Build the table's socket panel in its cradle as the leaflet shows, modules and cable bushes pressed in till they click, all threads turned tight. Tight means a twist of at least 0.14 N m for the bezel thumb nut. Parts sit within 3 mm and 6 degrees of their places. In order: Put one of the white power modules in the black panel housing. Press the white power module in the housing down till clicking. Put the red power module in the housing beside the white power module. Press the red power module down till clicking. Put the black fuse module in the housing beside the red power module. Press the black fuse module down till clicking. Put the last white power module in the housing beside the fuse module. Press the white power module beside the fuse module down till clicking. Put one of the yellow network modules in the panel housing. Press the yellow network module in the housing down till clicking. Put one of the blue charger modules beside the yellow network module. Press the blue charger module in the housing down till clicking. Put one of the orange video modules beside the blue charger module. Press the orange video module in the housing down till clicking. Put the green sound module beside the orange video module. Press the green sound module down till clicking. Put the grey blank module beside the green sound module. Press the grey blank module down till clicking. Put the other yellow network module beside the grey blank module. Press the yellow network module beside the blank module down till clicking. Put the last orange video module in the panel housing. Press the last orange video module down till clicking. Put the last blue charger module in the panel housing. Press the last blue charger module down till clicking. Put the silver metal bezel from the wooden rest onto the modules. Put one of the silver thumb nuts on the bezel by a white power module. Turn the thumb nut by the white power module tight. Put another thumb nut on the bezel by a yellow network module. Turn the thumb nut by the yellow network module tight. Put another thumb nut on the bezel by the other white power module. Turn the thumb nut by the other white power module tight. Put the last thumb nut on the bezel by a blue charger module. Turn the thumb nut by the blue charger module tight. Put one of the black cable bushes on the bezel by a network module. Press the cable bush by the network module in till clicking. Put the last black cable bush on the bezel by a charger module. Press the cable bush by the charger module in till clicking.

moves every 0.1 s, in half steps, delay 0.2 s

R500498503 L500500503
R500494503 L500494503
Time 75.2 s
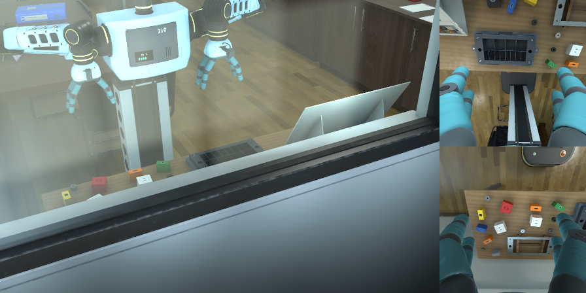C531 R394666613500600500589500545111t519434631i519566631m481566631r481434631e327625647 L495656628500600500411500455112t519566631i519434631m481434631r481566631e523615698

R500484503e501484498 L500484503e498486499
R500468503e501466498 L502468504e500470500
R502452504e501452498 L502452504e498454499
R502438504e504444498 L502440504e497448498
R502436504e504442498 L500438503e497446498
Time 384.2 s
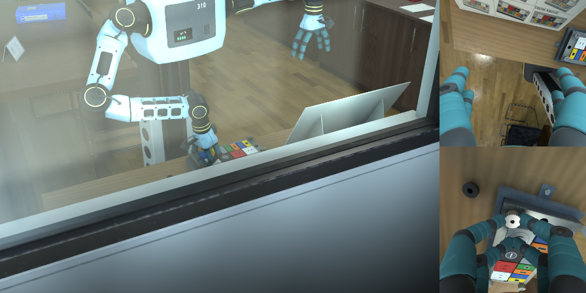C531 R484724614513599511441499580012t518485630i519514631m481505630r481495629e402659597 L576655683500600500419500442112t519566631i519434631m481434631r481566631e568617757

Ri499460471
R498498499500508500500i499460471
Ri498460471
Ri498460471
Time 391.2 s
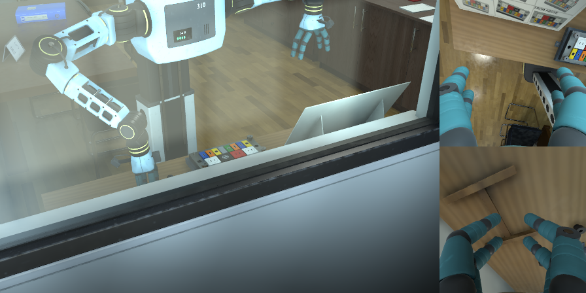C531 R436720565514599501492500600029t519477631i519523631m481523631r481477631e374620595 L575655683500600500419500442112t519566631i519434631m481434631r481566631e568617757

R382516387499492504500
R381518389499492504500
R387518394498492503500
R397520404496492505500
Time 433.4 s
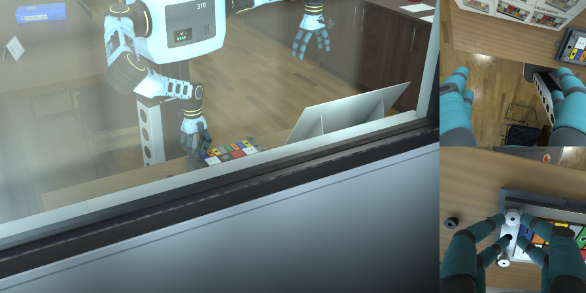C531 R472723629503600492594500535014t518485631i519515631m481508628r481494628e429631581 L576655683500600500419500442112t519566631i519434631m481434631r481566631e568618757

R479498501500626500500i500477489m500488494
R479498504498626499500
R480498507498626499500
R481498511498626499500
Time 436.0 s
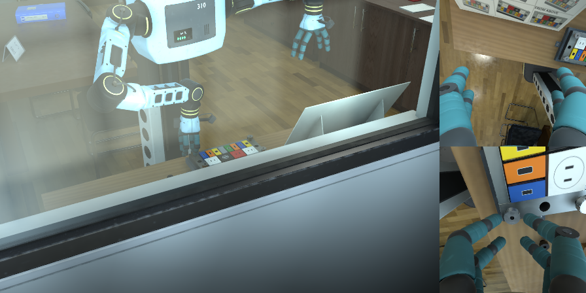C531 R466722631492600497538500408027t518478631i519522631m481520631r481481631e416645585 L576655683500600500419500442112t519566631i519434631m481434631r481566631e568617757

R504508495r500499500
R500506500500486500500
hold
hold
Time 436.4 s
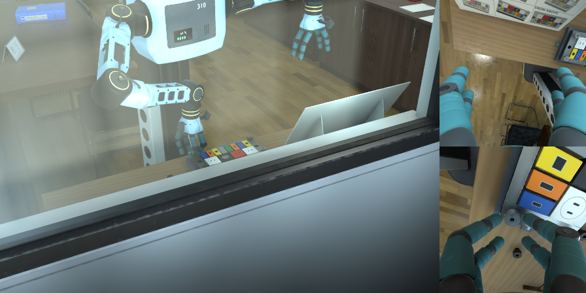C531 R468724630494600494574500433027t518478631i519522631m481521631r481479631e419643584 L576655683500600500419500442112t519566631i519434631m481434631r481566631e568617757

hold
R497500500
hold
R497502500
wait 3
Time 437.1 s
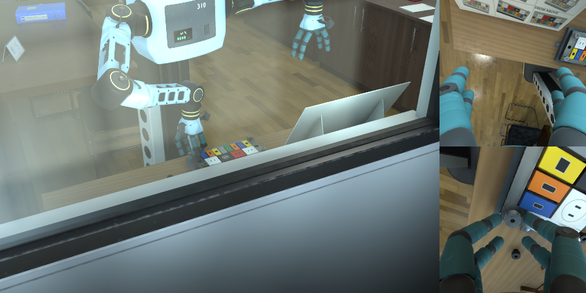C531 R468724630494600494575500433027t518478631i519522631m481521631r481479631e419643584 L576655683500600500419500442112t519566631i519434631m481434631r481566631e568617757

Rt500505500i500494500m500495500r500505500
hold
Rt500505500i500494500m500495500r500505500
Rt500505500i500494500m500495500r500505500
Rt500501500i500499500m500495500r500505500
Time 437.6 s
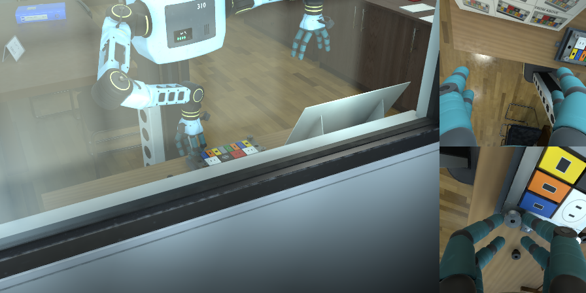C531 R468724630494600494575500433019t518482631i519518632m481517631r481482631e419643584 L576655683500600500419500442112t519566631i519434631m481434631r481566631e568617757

Rm500495500r500505500
Rm500495500r500505500
Ri500499499m500495500r500505500
Rm500495500r500505500
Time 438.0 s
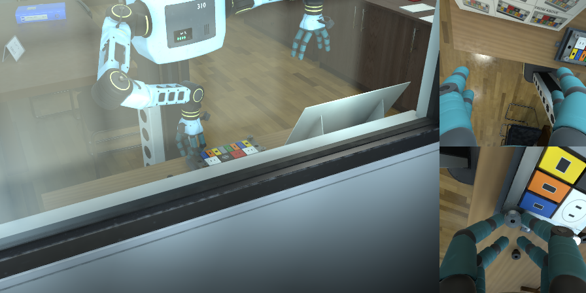C531 R468724630494600494575500433018t518483632i519517632m481512631r481488631e419643584 L576655683500600500419500442112t519566631i519434631m481434631r481566631e568617757

Rm500495500r500505500
Rt500506498i500491497m500493497r500507497
Rt500517492i500475488m500479487r500521487
Rt500526486i500462477m500467475r500533475
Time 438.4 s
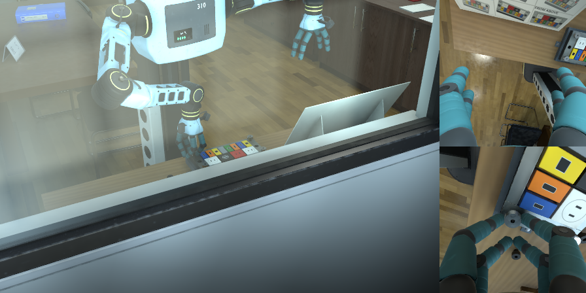C531 R468724630494600494575500433018t518483632i519517632m481507631r481493631e419643584 L576655683500600500419500442112t519566631i519434631m481434631r481566631e568617757

Rt500528484i500459472m500465471r500536471
R499498502500506500500
R495498504501532498500
R492498507500560497500
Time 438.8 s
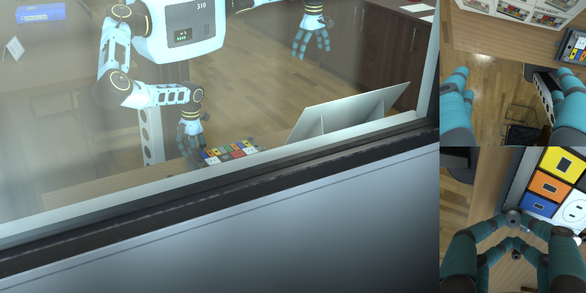C531 R468725630494600494574500433013t518486630i519515631m481505630r481495630e419643584 L576655683500600500419500442112t519566631i519434631m481434631r481566631e568617757

R493498510498580499500
R491498511500584500500
R494498508500560500500
hold
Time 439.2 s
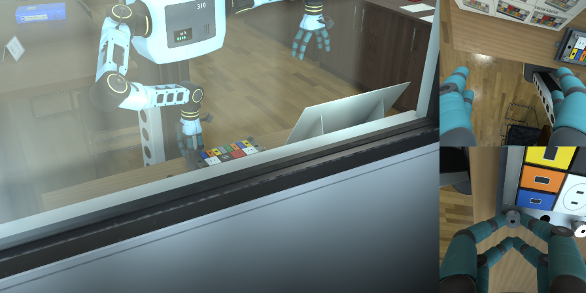C531 R467725631492600496546500411012t518486630i519515631m481505630r481495630e416646586 L576655683500600500419500442112t519566631i519434631m481434631r481566631e568617757

hold
hold
hold
R498498506501546498500
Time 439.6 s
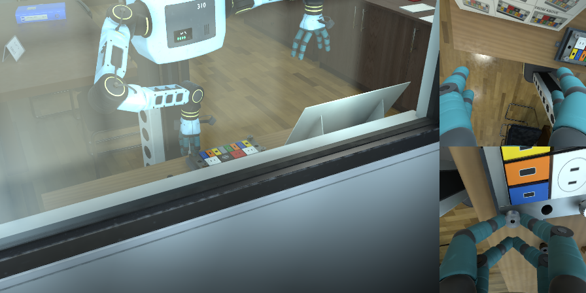C531 R466725632492600497528500404012t518486630i519515631m481505630r481495630e415647587 L576655683500600500419500442112t519566631i519434631m481434631r481566631e568617757

R497498513500582500500
R497498510500578500500
hold
hold
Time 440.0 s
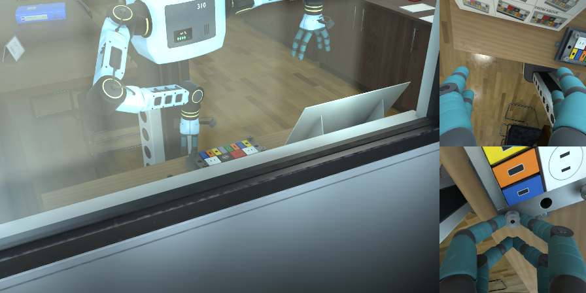C531 R466724634491600500494500400012t517486630i519515631m481505630r481495630e413650588 L576655683500600500419500442112t519566631i519434631m481434631r481566631e568617757

hold
hold
R498500503500522500500
R498500506500540500500
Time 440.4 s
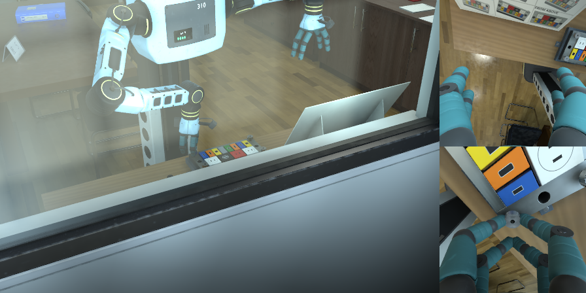C531 R466724634491600501489500401012t517486630i519514631m481505630r481495630e412650588 L576655683500600500419500442112t519566631i519434631m481434631r481566631e568617757

R499500504500538500500
hold
hold
R497498500
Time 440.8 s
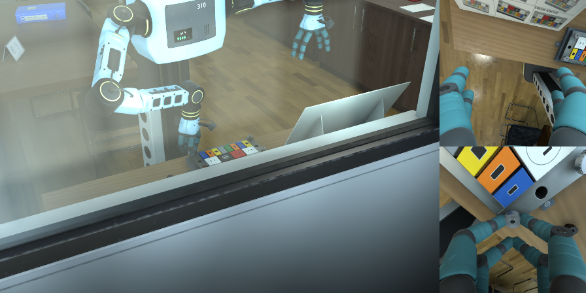C531 R466725635491600502471500404012t517486630i519515631m481505630r481495630e411652589 L576655683500600500419500442112t519566631i519434631m481434631r481566631e568617757

Rt502526486i499460472
R497500500500504497500i499460472
R499500502500518497500i498460472
R499498504500530500500i498460472
R499498504500526500500i498460472
R499498502500516500500i498460472
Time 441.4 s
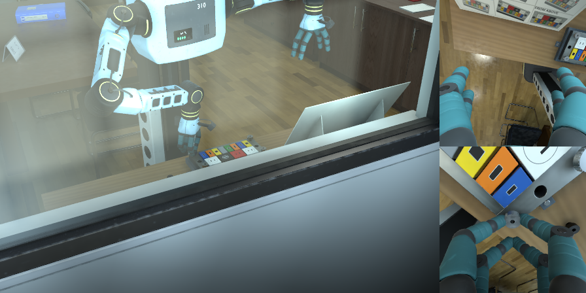C531 R466725635492600503466500406013t517486630i519515631m481505630r481495630e410652590 L576655683500600500419500442112t519566631i519434631m481434631r481566631e568617757

Ri498460472
Ri498460472
Ri498460472
Ri498460472
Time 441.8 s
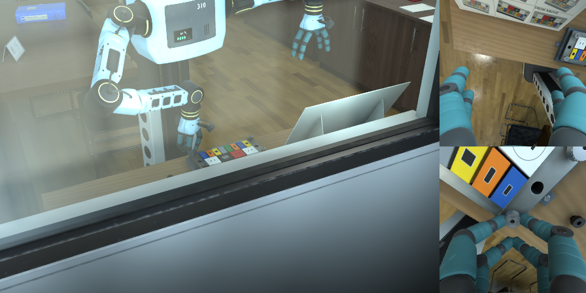C531 R467724635492600503458500409013t517486630i519515631m481505630r481495630e410653590 L576655683500600500419500442112t519566631i519434631m481434631r481566631e568617757

Ri498460472
Ri498460472
Ri497460472
Ri497460472
Ri497460472
Ri497460472
Ri497460472
Ri497460472
Rt501514494i498477489m500481488r500520488
Rt500501500i500501500m500499500r500499500
Rt500498500i500502500m500502500r500498500
Rt500496500i500504500m500504500r500496500
Rt501491500i500508500m500514500r500486500
Rt501490500i500508500m500514501
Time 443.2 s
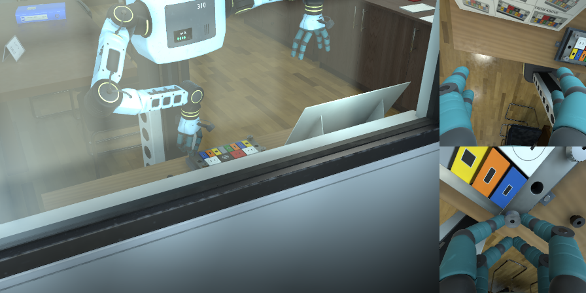C531 R467724635492600503457500409019t517482631i519517631m481507630r481492630e410653590 L576655683500600500419500442112t519566631i519434631m481434631r481566631e568617757

Rt501495500i500504500m500512501r500488501
Rt501501501m500507501
R500486500t501503500m500504500
R501464498r500498500
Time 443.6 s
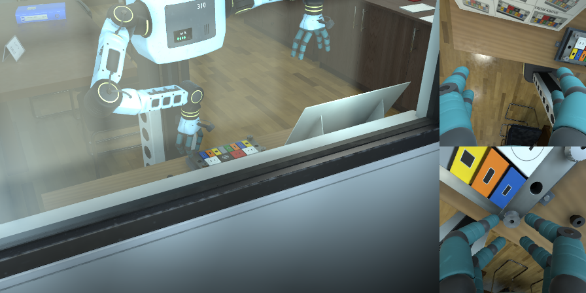C531 R467724635492600503457500410033t518474631i519524631m481520631r481480631e410653590 L576655683500600500419500442112t519566631i519434631m481434631r481566631e568617757

R506450489498518499500
R514448475496548499500
R519462462493578500500
R526478449491598498500
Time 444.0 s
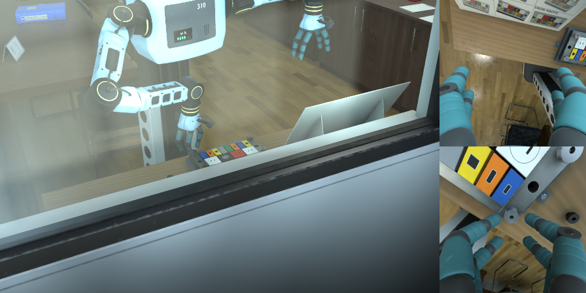C531 R468717633493600503448499415030t519477631i519524631m481523631r481477631e409651589 L576655683500600500419500442112t519566631i519434631m481434631r481566631e568617757

R530492445491608498500
R532496442492610497500
R532498442492612497500
R532500442494612495500
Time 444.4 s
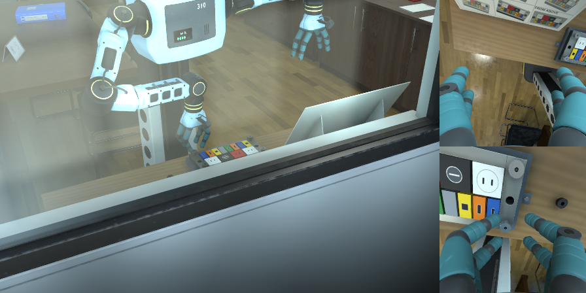C531 R473714624496600502407497462030t519477631i519523631m481523631r481477631e407651590 L576655683500600500419500442112t519566631i519434631m481434631r481566631e568617757

R534500443494612495500
R534500443495610494500
R534500443496610495500
R532500442498610493500
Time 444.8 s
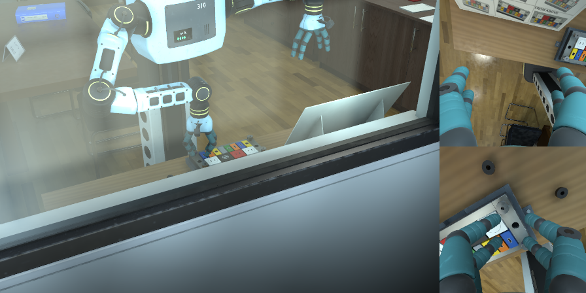C531 R480714613499600501405499530030t519477631i519523631m481523631r481477631e407653591 L576655683500600500419500442112t519566631i519434631m481434631r481566631e568617757

R532500442498610493500
R532500442498610493500e514510505
R530508445500612493500
R529522449502612491500
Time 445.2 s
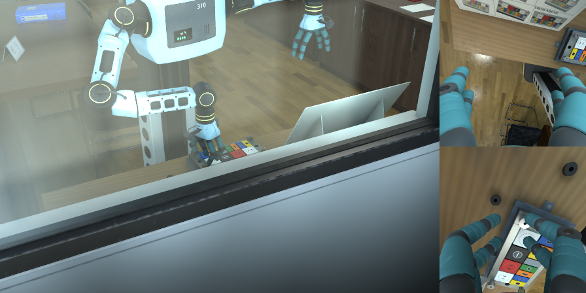C531 R486715602503600500445502584030t519477631i519523631m481523631r481477631e409656593 L576655683500600500419500442112t519566631i519434631m481434631r481566631e568617757

R522538461502612491500
R513552477503610492500
R503560490503590492500
R498560499502554494500
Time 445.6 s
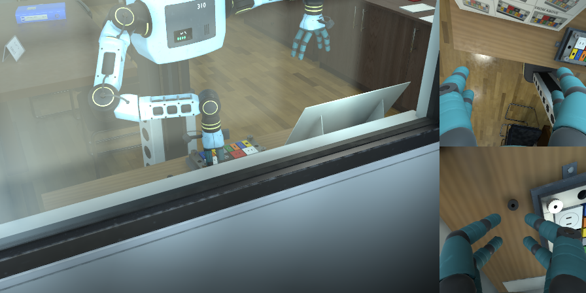C531 R490719595506600498503501600030t519477631i519523631m481523631r481477631e411660596 L576655683500600500419500442112t519566631i519434631m481434631r481566631e568617757

R496548502
R497526500
hold
hold
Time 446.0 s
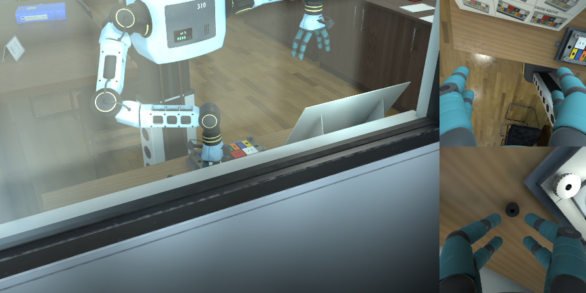C531 R491729594508600498535499594030t519477631i519523631m481523631r481477631e411664599 L576655683500600500419500442112t519566631i519434631m481434631r481566631e568617757

hold
R497508500
R497514500
R497518500
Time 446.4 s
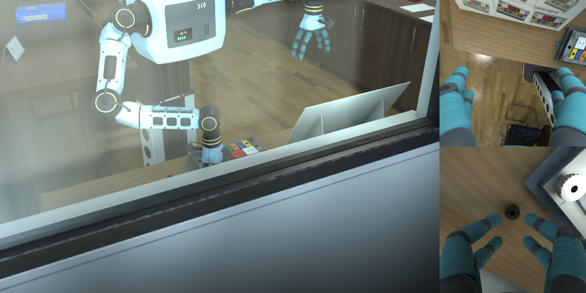C531 R491730594508600498534499594030t519477631i519523631m481523631r481477631e410664599 L576655683500600500419500442112t519566631i519434631m481434631r481566631e568617757

R499516502
R499512502498500499500
hold
R497502500
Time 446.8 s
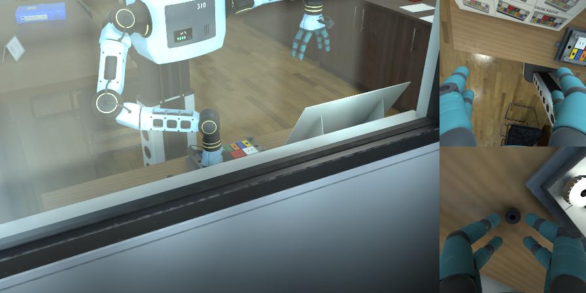C531 R491733594508600497534500594030t519477631i519523631m481523631r481477631e411665600 L576655683500600500419500442112t519566631i519434631m481434631r481566631e568617757

hold
R497500500
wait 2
Rt500510500i500489500m500490500r500510500
Rt500502500i500495499m500496499r500505499
Rt500503500i500496500m500497500r500504500
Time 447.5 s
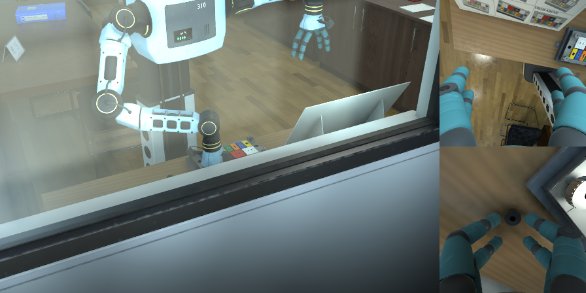C531 R491733594508600497534500594029t519477631i519523631m481523631r481477631e411665600 L576655683500600500419500442112t519566631i519434631m481434631r481566631e568617757

Rt500505500i500495500m500496500r500505500
Rt500504500r500504500
Rt500499500i500499500r500504500
Rt500502499i500496498m500498499r500502499
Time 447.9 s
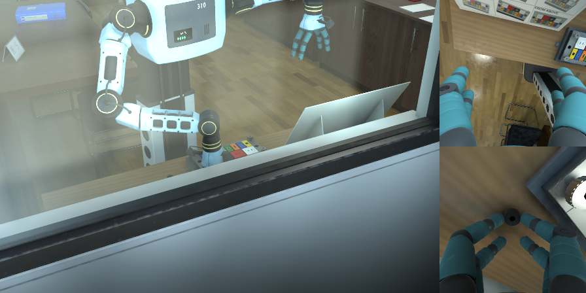C531 R491733594508600497534500594017t519483631i519517631m481517631r481484631e411665600 L576655683500600500419500442112t519566631i519434631m481434631r481566631e568617757

Rt500507498i500490496m500493497r500507497
Rt500512496i500484494m500488495r500513495
Rt500512495i500483493m500487494r500513494
R499486502i500482493m500491496
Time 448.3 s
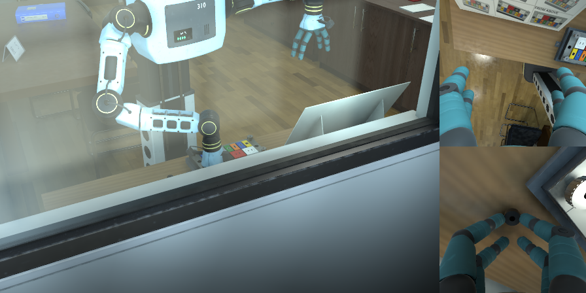C531 R491733594508600497534500594016t519484631i519516631m481511629r481489629e411665600 L576655683500600500419500442112t519566631i519434631m481434631r481566631e568617757

R501464506t500511496r500506497
R511444521500490500500
R530436546500472503500
R550444576500450503500
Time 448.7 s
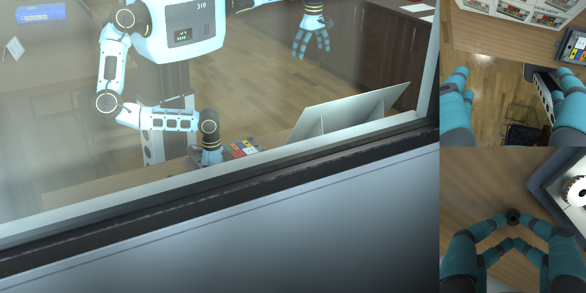C531 R491729595509600497534500594015t519485630i519516631m481507627r481495627e411664599 L576655683500600500419500442112t519566631i519434631m481434631r481566631e568617757

R569462601500436503500
R580478616500428503500
R585488626502424501500
R586492628501422498500
